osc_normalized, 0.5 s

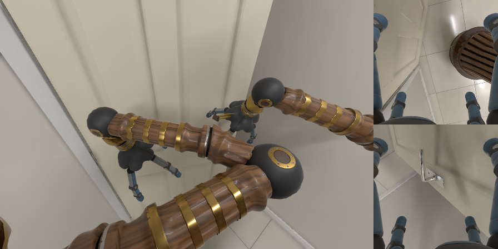R 656 -124 1205, 48 17 -86, 81 -47 36, 195, tips 0 -110 179, 109 0 179, 0 109 179, -109 0 179. L 454 182 1127, 18 -28 -94, -25 -94 24, 195, tips 0 110 179, 110 0 179, 0 -110 179, -110 0 179. Camera 122 7 1625, 78 10 -61, 12 -99 0

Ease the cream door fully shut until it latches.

[0.182, 0.068, 0.001, 0.006, -0.009, 0.028, -1.00, 0.000, 0.000, 0.000, 0.000, 0.000, 0.000, 0.000, 0.000, 0.000, 0.000, 0.000, 0.000, 0.000, -0.001, 0.000, 0.000, 0.000, 0.000, -1.00, 0.000, 0.000, 0.000, 0.000, 0.000, 0.000, 0.000, 0.000, 0.000, 0.000, 0.000, 0.000]
